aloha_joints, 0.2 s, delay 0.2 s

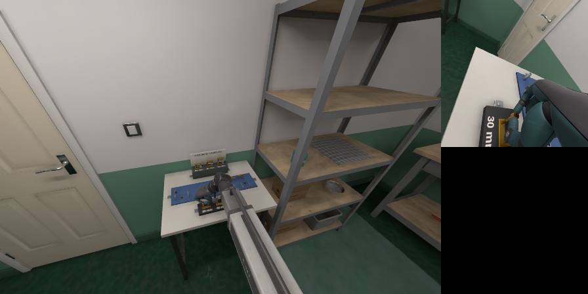R joints -23 87 85 33 -69 -65, 576 329 52, 1 0 -100, 16 99 0, 0, tips 17 36 104, 19 58 104, 7 33 73, -8 29 67, -17 31 59. Torso joints 581. Base. Camera 43 180 783, 84 8 -53, 9 -100 0
[-0.393, 1.521, 0.085, 0.573, -1.198, -1.142, 0.00, 0.017, 0.036, 0.104, 0.019, 0.058, 0.104, 0.007, 0.033, 0.073, -0.008, 0.029, 0.067, -0.017, 0.031, 0.059, 0.581, 0.000, 0.000, 0.000]

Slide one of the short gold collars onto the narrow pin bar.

[-0.393, 1.495, 0.086, 0.579, -1.177, -1.157, 0.00, 0.018, 0.040, 0.102, 0.020, 0.055, 0.102, 0.007, 0.033, 0.073, -0.008, 0.029, 0.066, -0.016, 0.031, 0.060, 0.581, 0.000, 0.000, 0.000]
